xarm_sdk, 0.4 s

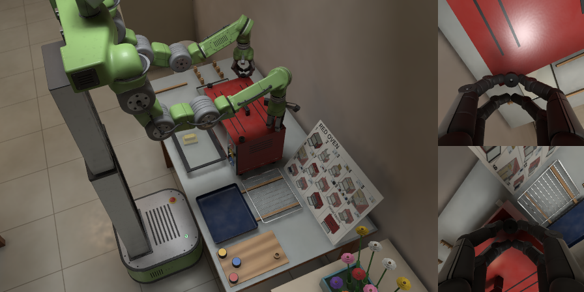R 606 -194 258, 0 0 -100, -69 -72 0, 20, tips 18 -19 146, 18 17 146, -18 8 143, -18 -6 142. L 625 170 258, 0 0 -100, -88 47 0, 19, tips 19 17 146, 18 -18 146, -18 -8 143, -18 8 143. Base. Camera 30 -1133 1442, 21 60 -77, 93 -37 -5
right.set_servo_cartesian([605.9, -194.0, 258.0, 179.9, -0.2, -43.6])
right.set_gripper_position(133)
right.move_thumb(18.1, -18.8, 146.1)
right.move_index(18.4, 16.9, 145.8)
right.move_middle(-18.4, 8.0, 142.5)
right.move_ring(-18.4, -6.1, 142.2)
left.set_servo_cartesian([624.7, 169.7, 258.4, -179.9, 0.1, -117.9])
left.set_gripper_position(131)
left.move_thumb(18.8, 17.4, 145.9)
left.move_index(18.4, -17.9, 145.9)
left.move_middle(-18.4, -7.6, 142.5)
left.move_ring(-18.4, 7.5, 142.5)
base.move(0.0, 0.0, 0.0)

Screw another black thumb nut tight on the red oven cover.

right.set_servo_cartesian([620.1, -189.9, 258.0, 180.1, -0.5, -96.3])
right.set_gripper_position(27)
right.move_thumb(18.1, -2.8, 140.1)
right.move_index(18.4, -6.1, 135.8)
right.move_middle(-18.4, -3.8, 136.9)
right.move_ring(-18.4, 5.9, 137.2)
left.set_servo_cartesian([632.8, 157.5, 259.3, -179.7, 0.2, -169.7])
left.set_gripper_position(25)
left.move_thumb(18.7, 0.8, 139.0)
left.move_index(18.4, 5.9, 136.1)
left.move_middle(-18.4, 4.4, 137.5)
left.move_ring(-18.4, -4.5, 137.5)
base.move(-0.1, -0.1, 0.0)
